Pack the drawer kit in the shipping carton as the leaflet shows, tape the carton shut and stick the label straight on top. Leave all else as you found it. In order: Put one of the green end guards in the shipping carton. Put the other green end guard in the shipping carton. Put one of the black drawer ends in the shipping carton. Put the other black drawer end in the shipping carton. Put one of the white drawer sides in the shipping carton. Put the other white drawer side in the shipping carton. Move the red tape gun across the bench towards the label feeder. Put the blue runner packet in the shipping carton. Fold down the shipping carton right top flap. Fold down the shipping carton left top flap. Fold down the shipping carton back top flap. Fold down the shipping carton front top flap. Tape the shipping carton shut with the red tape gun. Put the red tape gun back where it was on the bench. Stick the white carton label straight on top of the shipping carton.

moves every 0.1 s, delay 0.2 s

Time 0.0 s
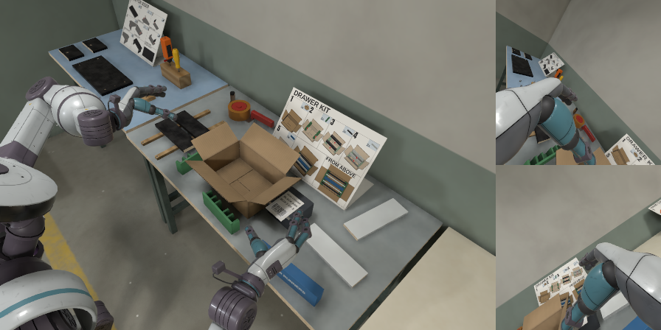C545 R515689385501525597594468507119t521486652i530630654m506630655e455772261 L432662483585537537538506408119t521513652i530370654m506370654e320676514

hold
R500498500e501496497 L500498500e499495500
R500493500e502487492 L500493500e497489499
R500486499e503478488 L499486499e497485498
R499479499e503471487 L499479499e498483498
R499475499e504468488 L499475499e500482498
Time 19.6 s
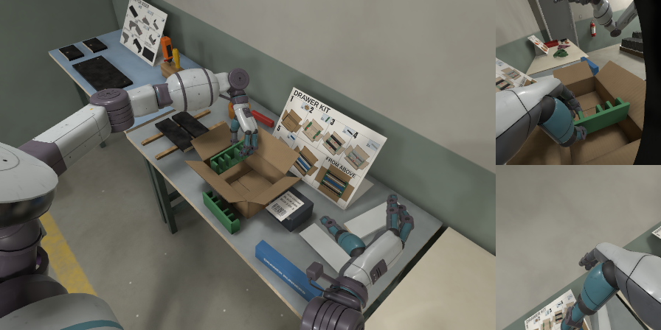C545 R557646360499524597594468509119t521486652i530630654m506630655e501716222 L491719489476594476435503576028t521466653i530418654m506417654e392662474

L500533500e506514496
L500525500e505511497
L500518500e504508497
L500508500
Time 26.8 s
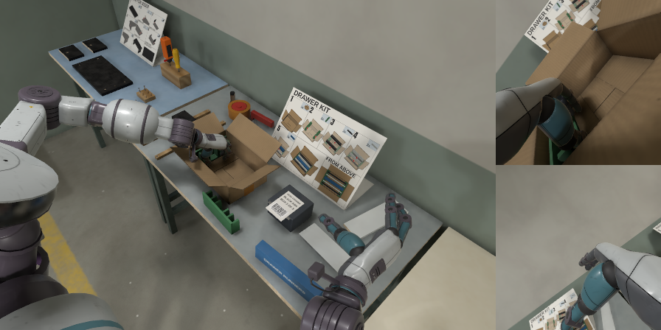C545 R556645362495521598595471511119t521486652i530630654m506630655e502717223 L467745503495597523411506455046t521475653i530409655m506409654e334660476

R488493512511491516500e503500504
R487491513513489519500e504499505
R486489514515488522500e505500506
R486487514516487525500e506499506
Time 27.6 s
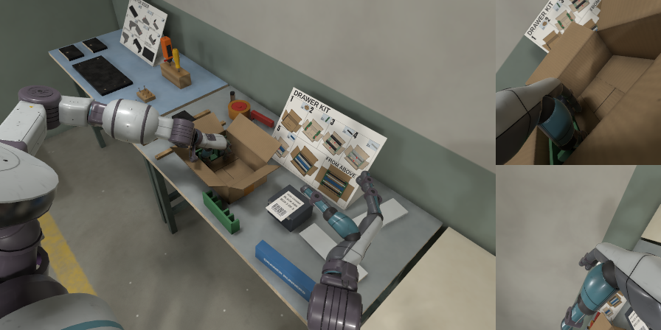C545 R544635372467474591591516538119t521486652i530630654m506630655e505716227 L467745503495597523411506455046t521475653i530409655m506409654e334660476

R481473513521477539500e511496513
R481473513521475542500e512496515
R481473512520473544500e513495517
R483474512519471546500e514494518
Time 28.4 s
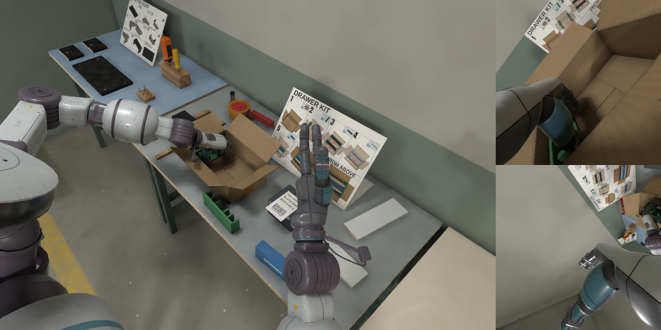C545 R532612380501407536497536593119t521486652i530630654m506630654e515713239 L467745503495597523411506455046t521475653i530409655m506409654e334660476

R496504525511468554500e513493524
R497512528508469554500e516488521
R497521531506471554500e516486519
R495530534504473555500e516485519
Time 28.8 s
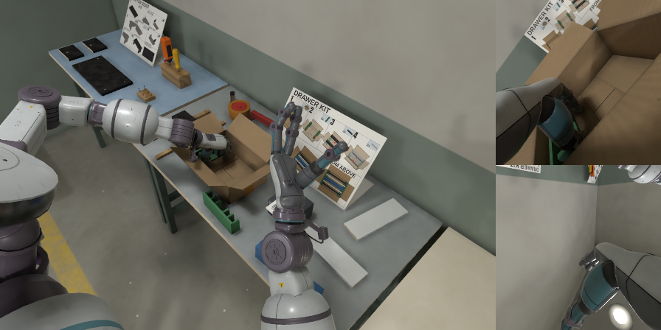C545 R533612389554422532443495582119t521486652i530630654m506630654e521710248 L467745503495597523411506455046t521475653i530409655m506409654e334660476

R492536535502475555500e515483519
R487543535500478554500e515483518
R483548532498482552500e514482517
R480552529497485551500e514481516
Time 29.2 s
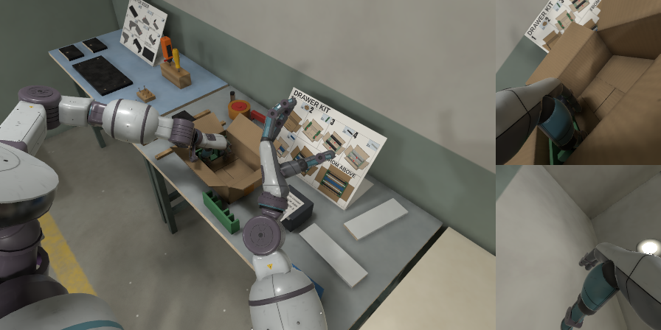C545 R532627403580473554442442557119t521486652i530630654m506630654e527705256 L467745503495597523411506455046t521475653i530409655m506409654e334660476

R478554524495488550500e513480515
R475556519493492548500e513480515
R473557513491495544500e512480514
R473557508490499541500e511481514
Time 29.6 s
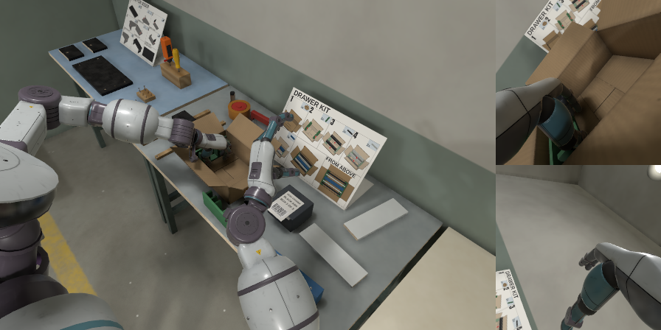C545 R524650415567529569484416552119t521486652i530630654m506630654e532699263 L467745503495597523411506455046t521475653i530409655m506409654e334660476

R474555502489501538500e510482513
R475551497488504535500e509482513
R477549493487506531500e509483512
R479544490487507527500e508482511
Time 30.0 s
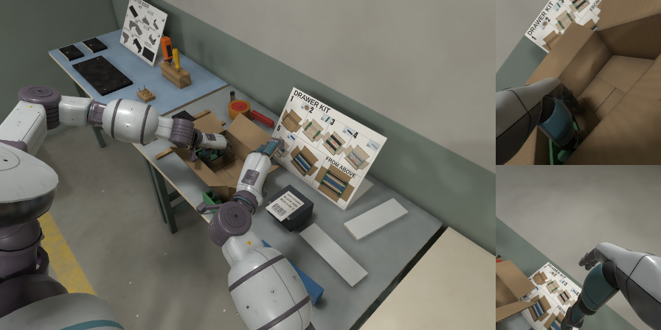C545 R512675418539567563529426561119t521486652i530630654m506630654e536692269 L467745503495597523411506455046t521475653i530409655m506409654e334660476

R480541487488508523500e507484510
R483535485488508520500e506486509
R485531484489508517500e505488509
R488526485490508514500e505489508
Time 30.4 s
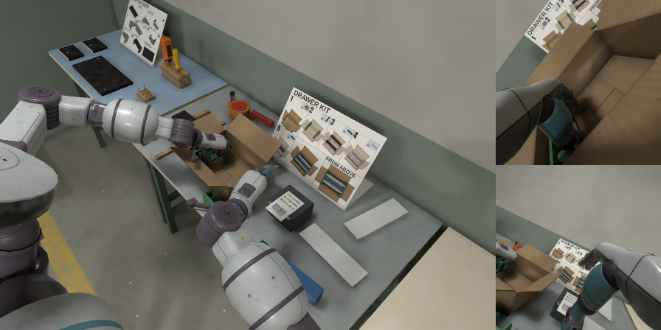C545 R503694413516586549558452565119t521486652i530630654m506630654e539686272 L467745503495597523411506455046t521475653i530409655m506409654e334660476

R490522486491507511500e504490507
R493517488492506508500e503491506
R495514490493505506500e503493505
R496509492495503504500e502495504
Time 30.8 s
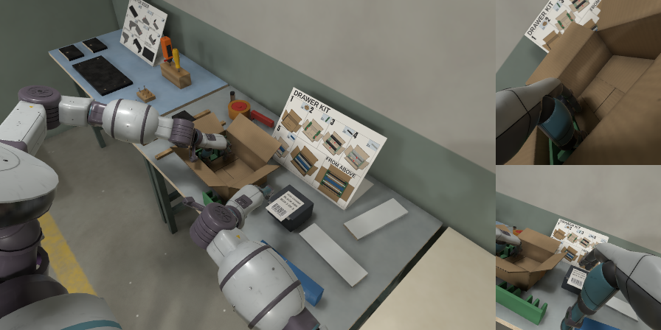C545 R497704406504593537572472563119t521486652i530630654m506630654e541682275 L467745503495597523411506455046t521475653i530409655m506409654e334660476

R498505495497502502500e501497502
hold
hold
hold
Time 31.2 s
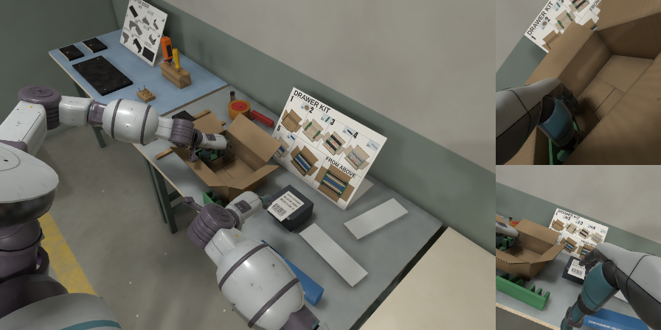C545 R496708403501595532576479561119t521486652i530630654m506630654e541680276 L467745503495597523411506455046t521475653i530409655m506409654e334660476

hold
hold
R500485500t500503501i500497501m500496500 L506489494t500504500i500496500m500496500
R500469500t500506501i500493501m500493500 L510477488t500507500i500492500m500492500
R500452500t500510501i500491501m500490500e508474512 L510458486t500510500i500490500m500489500
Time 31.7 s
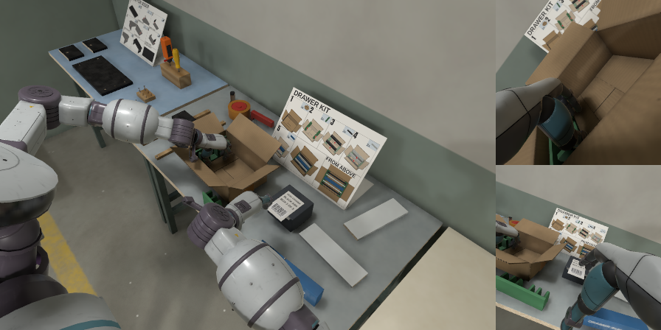C545 R496708403501595532576479561119t521486652i530630654m506630654e541680276 L467745503495597523411506455046t521475653i530409655m506409654e334660476

R500446500499500501500t500510500i500490500m500490500e509469514 L503449489t500511500i500489500m500489500
R500440501t500510500i500491500m500490500e509466516 L495441489499499500500t500512500i500489500m500489500
R500440501t500510500i500490500m500490500e507467516 L487443486497497499500t500511500i500490500m500490500
R500440501t500511500i500490500m500489500e506466517 L482445484496497499500
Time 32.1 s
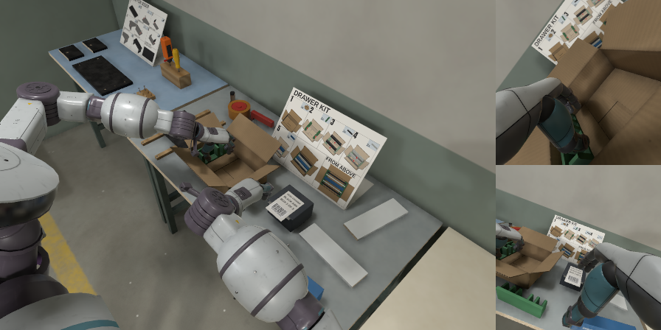C545 R496695403501595532576479561106t522495653i530621655m506621654e544672280 L470734499495597523411507455063t521483653i530400655m506400654e334656477

R500440500t500511500i500490500m500489500e505465516 L478446485496497499500
R499441500t500511500i500490500m500489500e504465517 L471452493495497499500
R496447501t500511500i500489500m500489500e502467518 L464460505495496499500
R487479503499500501500t500502500i500499500m500499500 L459479524495496499500
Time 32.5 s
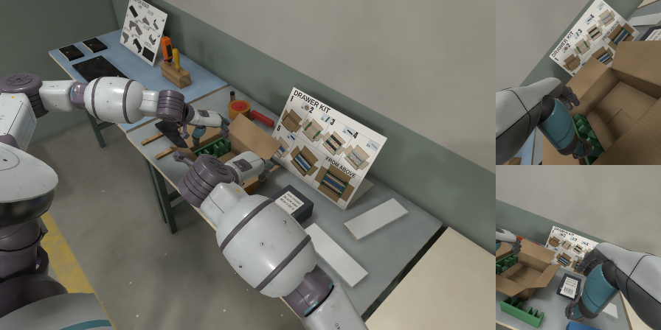C545 R496668403500595531576480561076t522510653i530606655m506606654e546658286 L463709492496598519413506452087t521496653i530388655m506388654e326648475

R479516505t500513499i500492499m500495499 L459498538495496499500
R476545506t500499500i500497500m500497500 L461512547495496499500
R479554506t500502500i500496500m500496500e495529512 L464516548496497498500
R481557504t500505500i500496500e494531509 L465517547496497498500e478498488
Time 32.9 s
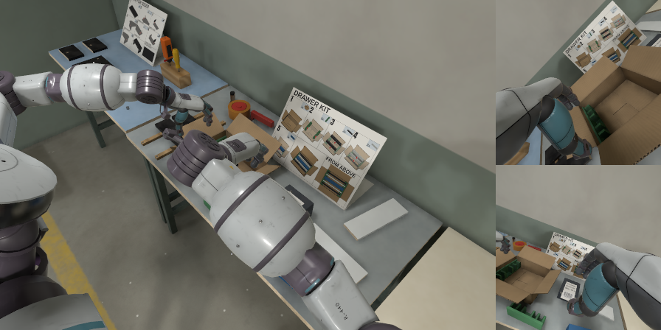C545 R491658404499595531577481561059t522519653i530598655m506599654e547652293 L448699499497599513415505447088t521496653i530388655m506388654e311645470

R481556502500501500500t501519497i500489498m500495499e493532508 L464516547497497498500e483497491
R480556502500501501500t500499500i500500499m500499500e491534508 L463515547497497499500
R479556504t499493501i500505501e490535508 L463518547497497499500
R480557504i500507501e489535507 L464519548497496499500
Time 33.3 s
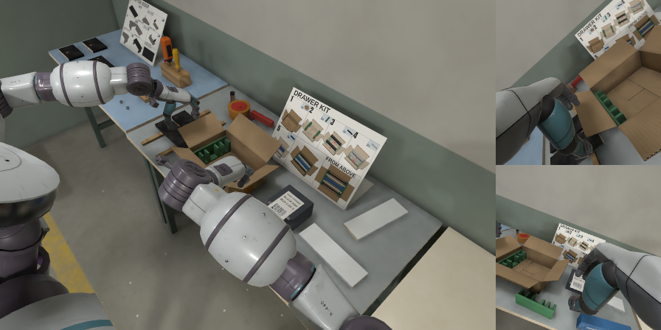C545 R483680406499595530577481561043t522528653i530590654m506594654e544665297 L435705518499600507418503443088t521496653i530388655m506388654e303644466

R481556505e488534506 L465519548497496499500
R486557508499500500500t500499500e488534504 L466523545497497499500
R494556512e489530500 L468529540497497498500
R507553519e492524495 L475541532
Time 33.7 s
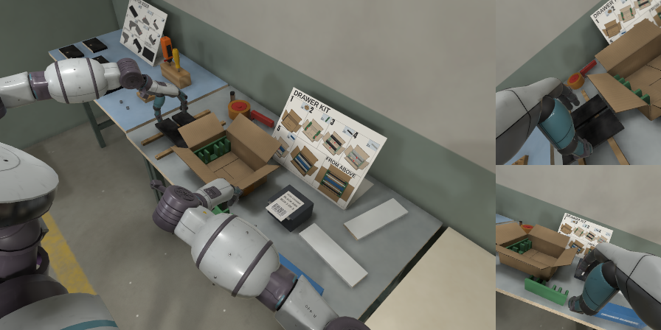C545 R475702408499595530577482561052t521522653i530594655m506594654e540678301 L421712537500600502420501440088t521496653i530388655m506388654e300645465

R517546525500500501500e494517493 L482547524499498499500
R522535525e497510493 L490547513499498500500
R522523521e499505495 L496538505
R514510512e501501496 L501521500
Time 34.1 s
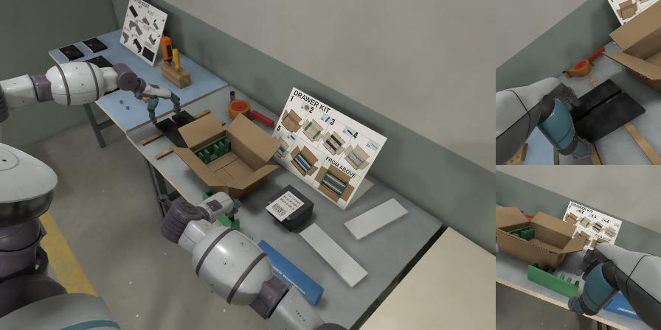C545 R476723415499596529577483561052t521522653i530594654m506594654e537688300 L411727551502600498422500437088t521496653i530388655m506388654e302647466

L499509499
hold
hold
R501500500
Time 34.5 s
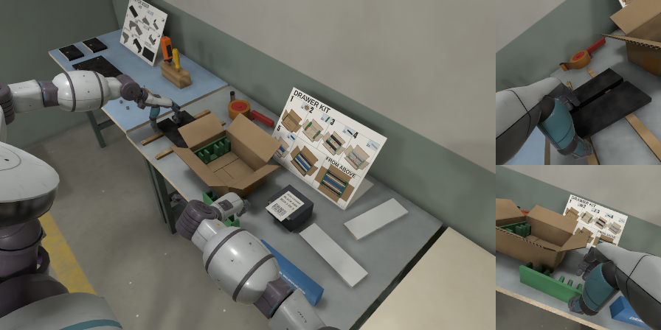C545 R482730420498596529577483561052t521522653i530594654m506594654e536690299 L410738552502600497423500436088t521496653i530388655m506388654e304650467

hold
hold
R501499500
L500499500
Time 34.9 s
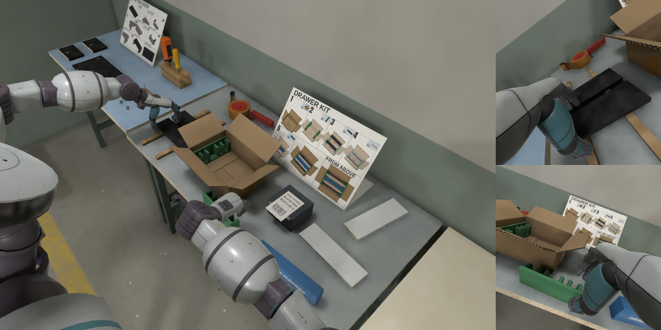C545 R482730420498596529578483561052t521522653i530594654m506594654e536690299 L410738552502600498423500436088t521496653i530388655m506388654e304650467

R501500501
hold
hold
hold
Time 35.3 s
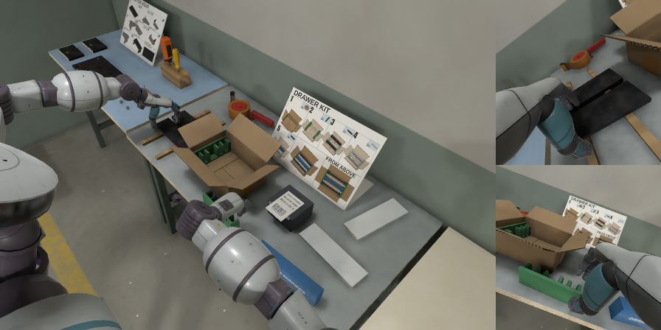C545 R483729420498596529577483561052t521522653i530594654m506594654e536690299 L410738552502600498423500436088t521496653i530388655m506388654e304649467

L500501500
L501504500
L501506500
R500500500 L502506500
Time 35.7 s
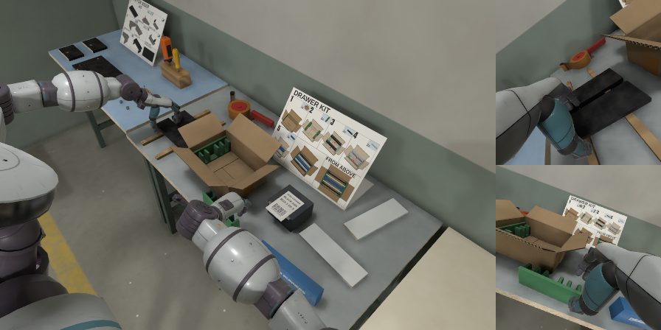C545 R483729420498596529578483561052t521522653i530594654m506594654e536690299 L410738552502600498423500436088t521496653i530388655m506388654e304650467

L501506501
L501506500
L501506500
L501506500
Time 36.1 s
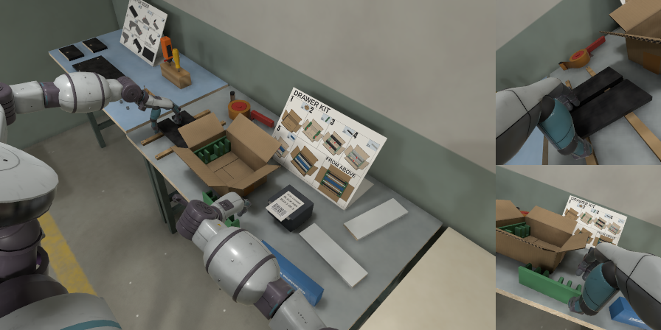C545 R483729420498596529578483561052t521522653i530594654m506594654e536690299 L410740553502600498423500436088t521496653i530388655m506388654e305650467

L500506500
L500506500
L500506500
L500507500
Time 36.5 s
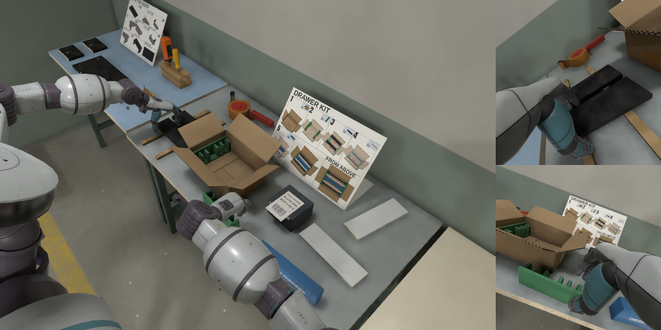C545 R483729420498596529578483561052t521522653i530594654m506594654e536690299 L410743552502600498423500436088t521496653i530388655m506388654e306651467

L500508500
L500508500
L500508500m500498500
Lm500498501
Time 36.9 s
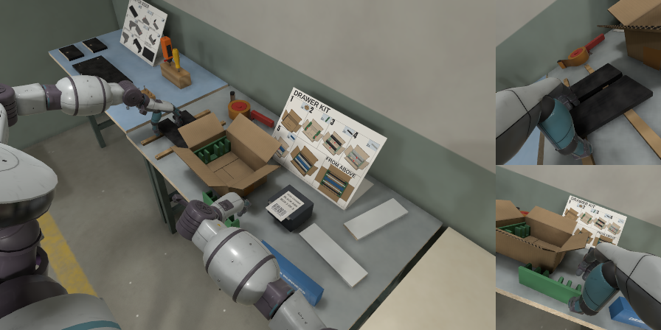C545 R483729420498596529577483561052t521522653i530594654m506594654e536690299 L410744552503600498423501436087t521496653i530388655m506389654e306651468

L500500500500500500500
Lt501500501m501497501
L500501501
hold
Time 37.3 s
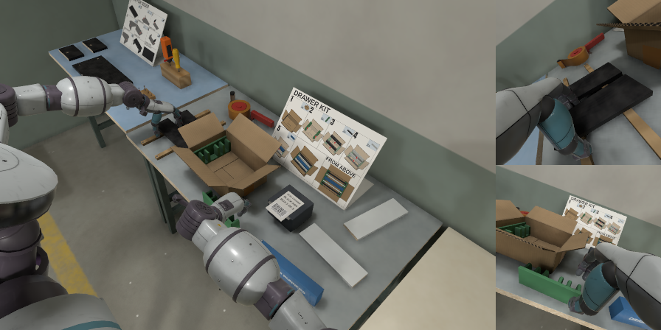C545 R483729420498596529578483561052t521522653i530594654m506594654e536690299 L411745552503600498423501436088t521496653i530388655m506388655e306652468

hold
hold
R499509507 L496502497499497500500i500501500m500499500
R497518514 L492503493498494500500t500496500i500504500m500501499
R495523518 L489503491499491500500t500492500i499507500m500504499
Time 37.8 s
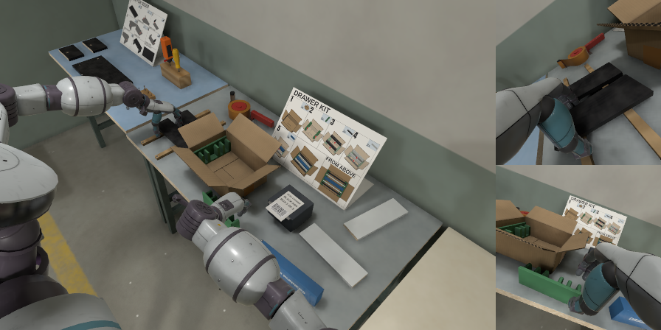C545 R483729420498596529578483561052t521522653i530594654m506594654e536690299 L411745552503600498423501436089t522497654i530388655m506387655e306652468

R495523517e492510513 L490503491499490501500t500489500i499509500m500506499
R495522516e493509513 L495504496t501496500i500505500m500503500
R496519515e493508511 L502504501500497500500t501510500i500493500m499498501
R498513510 L504504503t501512499i500491500
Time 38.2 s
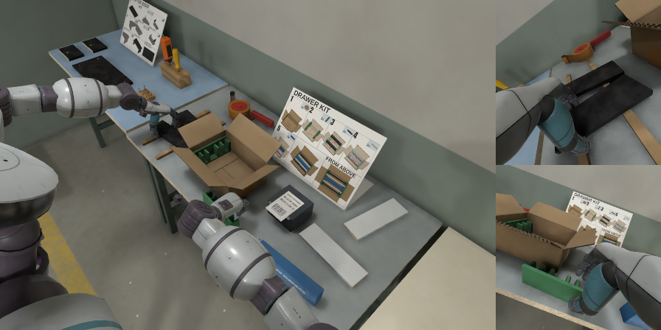C545 R481737426498596529578483561052t521522653i530594654m506594654e533694303 L407745550502600497431500428076t520487654i529394655m506390654e302651466

Li500494500m499495501
Lt500502500m500494501
Li500501500m500493501
Lt500498500m500493501
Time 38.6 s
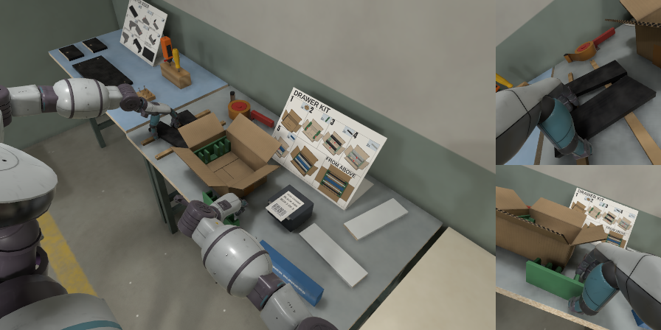C545 R480743430498596529577483561052t521522653i530594654m506594654e531696307 L408745550503600498433501426088t522498653i530387655m506392654e303651466

Lm500493501
hold
R499501501
Lm500494501
hold
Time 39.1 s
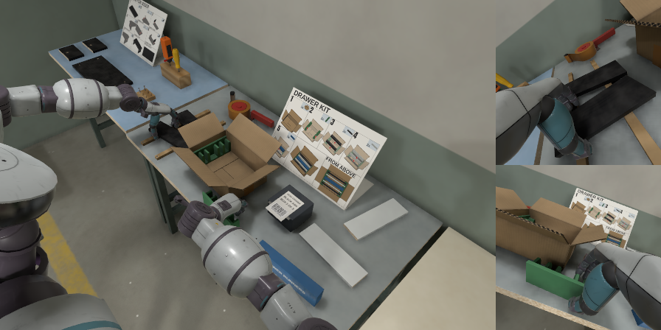C545 R480742430498596529577483561052t521522653i530594654m506594654e531696306 L408745550503600498433501426088t522496653i530387655m506388654e303651466

hold
Rt500504500i500497500m500497500
Rt500508500i500493500m500493500 Lm500495501
Rt500511500i500490500m500491500
Rt500511500i500489500m500490500
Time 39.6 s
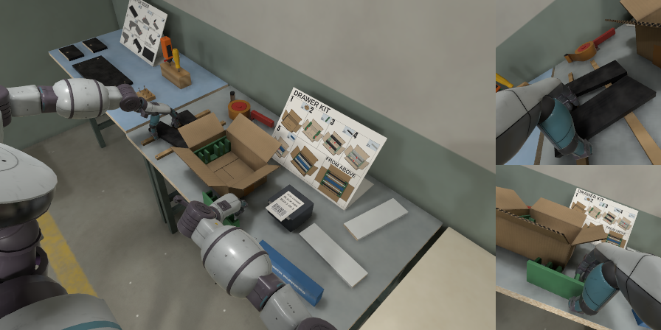C545 R480743430498596529577483561048t521524653i530593654m506592654e531696307 L408745550503600499433501426089t522496653i530387655m506387654e303651466

Rt500502499i500498500m500499500
Rt501513497i500492498m500497499
Rt503527491i500484495m500493497
Rt504535488i500478493m500489496
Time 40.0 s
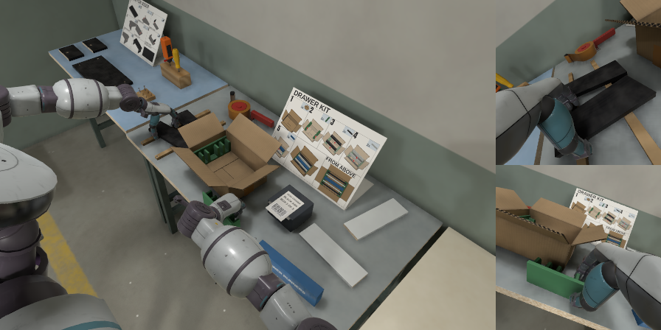C545 R480742430498596529577483561034t521531654i530585655m506585655e531696307 L408745550503600499433501426089t522496653i530387655m506387654e303651466

R500496498
R501488491t504534488i499476493m501487496 Lm500496501
R503478483
R506471476i499478493e513484482
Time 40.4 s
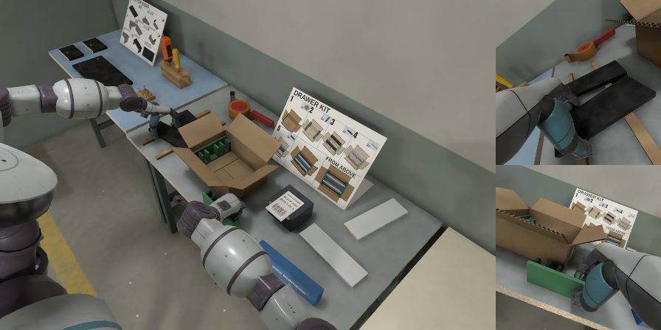C545 R480742430498596529577483561029t521535652i530584654m506584654e531696306 L408745550503600499433501426089t522496653i530387655m506387654e303651466

R507465471500498500500t504532488i500480493m500490496e516477476
R509461468499494500500t504530490i500481494m500491497e519471468
R506463471499488499500t504529490i500482494e518470463 Lm500497501
R502470479499483499500t503528491i499483495e515471464
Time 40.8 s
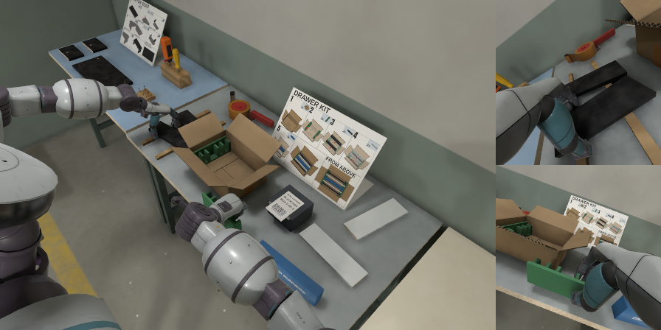C545 R482729419498595530577482562027t521535652i530582654m506582653e536691299 L408745550503600499433501426089t522496653i530387655m506387655e303651466

R499477485500480499500t503527492i499484495m500492498e512472467
R498479488500479499500t503526492e511472468
R498480491500479499500t503525492i500485495e509472472 Lm501497500
R498478496500479499500t503524493m500493498
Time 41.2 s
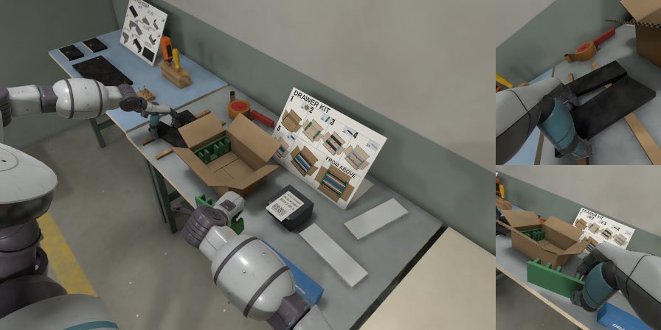C545 R482718410494596528560481578027t521534653i530582654m506582654e542679285 L408745550503600499433501426089t522496653i530387655m506387655e303651466

R499479504500479499500i500486496 Lm501498500
R499480513500479499500
R498480524499479499500
R498480534499479499500 Lm500499501
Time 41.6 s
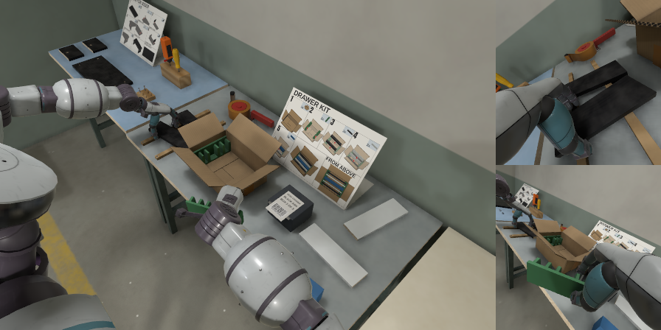C545 R481710409489596525535480592028t521534653i530582654m506582654e545669277 L408745550503600499433501426089t522496653i530387655m506387654e303651466

R498480542500479499500e503472533
R498480546500479499500
R498479548501479499500
R497480548500479500500
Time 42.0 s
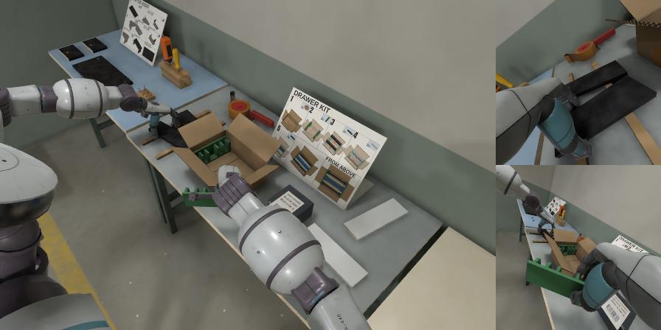C545 R480703420485597520510481598028t521534653i530582654m506582654e546659285 L408745550503600499433501426089t522496653i530387655m506387654e303651466

R498481548500480499500 Lm500499501
R499481550501480499500
R502486552501480499500 L500504500
R507492556500480499500
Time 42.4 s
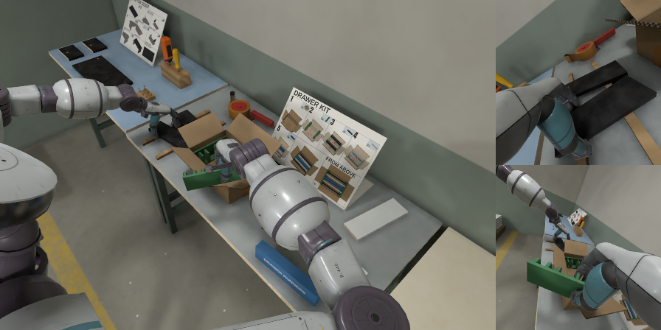C545 R479694440481597514478482596028t521534653i530582654m506582654e545650303 L408745550503600499433501426089t522496653i530387655m506387655e303651466

R512501557500481499500
R517510557501484499500e474517557
R522517555501487498500e471516555 Lm500499500
R525519554501488498500e467513555 Lm500499500
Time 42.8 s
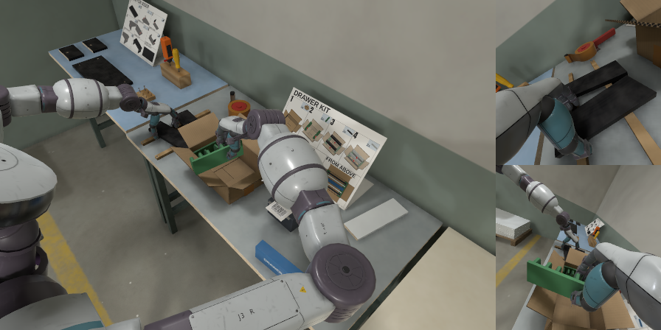C545 R482691462479597508453483586028t521534653i530582654m506582654e538652325 L408745550503600499433501426089t522496653i530387655m506387655e303650466

R522522548501490498500
R518526539500492498500
R512528526500495498500
R507528513
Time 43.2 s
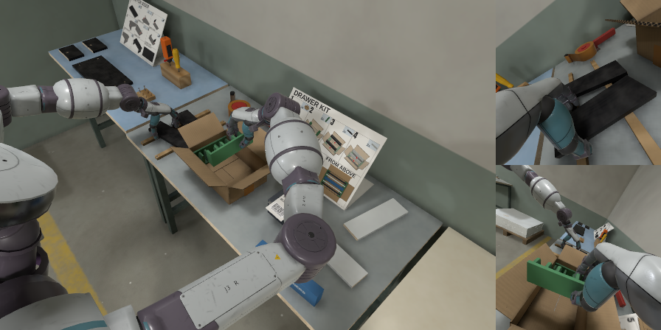C545 R491699482479598505439482577028t521534653i530582654m506582654e526659347 L408745550503600499433501426089t522496653i530387655m506388654e303651466

R503524503
hold
R501503500
hold
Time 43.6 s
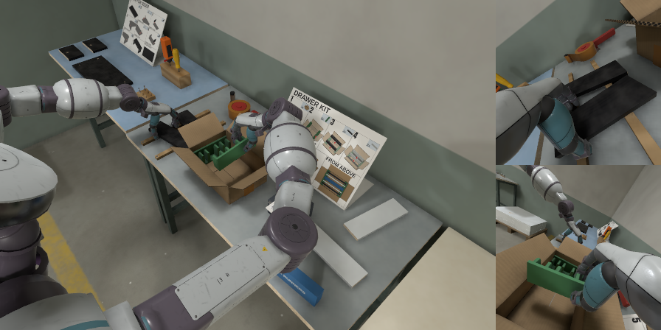C545 R494709486479598504436483575028t521534653i530582654m506582654e518664356 L408745550503600499433501426089t522496653i530387655m506387654e303651466

hold
Lm500500501
hold
R500502500499500500500
R498505500497501499500
R498510500497501499500e499496503
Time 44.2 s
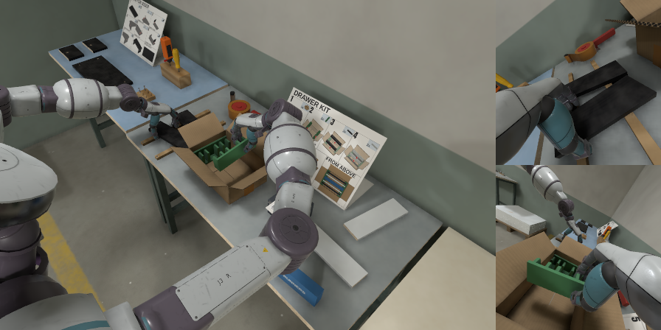C545 R494709486480598505436483575028t521534653i530582654m506582654e519664355 L408745550503600499433501426089t522496653i530387655m506387654e303651466

R498514500497501499500e498500502
R499516499e499505500
R497516499
R498512498
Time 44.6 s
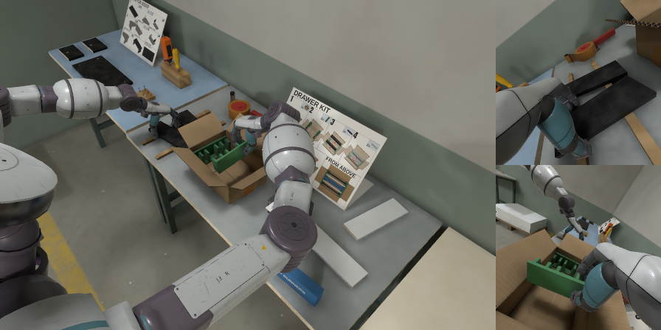C545 R493713486481598502437487577028t521534653i530582654m506582654e518664356 L408745550503600499433501426089t522496653i530387655m506387654e303651466

R497507498
R498503499499500501500
R499502500498500502500
R501502501498500503500
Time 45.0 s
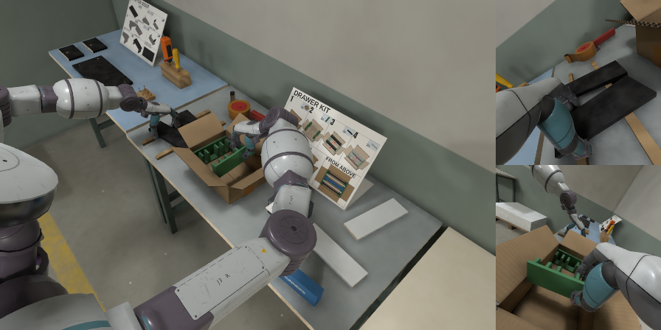C545 R492717485481598501437487577028t521534653i530582654m506582654e518666355 L408745550503600499433501426089t522496653i530387655m506388655e303651466

R501502502498500502500
R501503502498500502500
R502502502498500502500
R502503501498500502500
